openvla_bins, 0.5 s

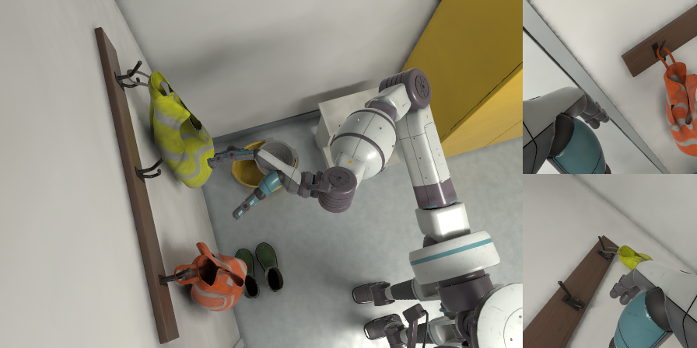R -78 28 1008, -90 44 -4, -43 -86 26, 114, tips 21 -9 153, 30 125 154, 5 125 155. L 131 349 774, 2 27 96, 96 -27 6, 119, tips 21 14 152, 30 -130 154, 6 -130 154. Camera 2662, -2 -28 -96

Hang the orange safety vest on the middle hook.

145 214 107 128 124 118 245 128 128 128 128 128 128 128 128 128 128 128 128 128 128 128 255 128 128 128 128 128 128 128 128 128
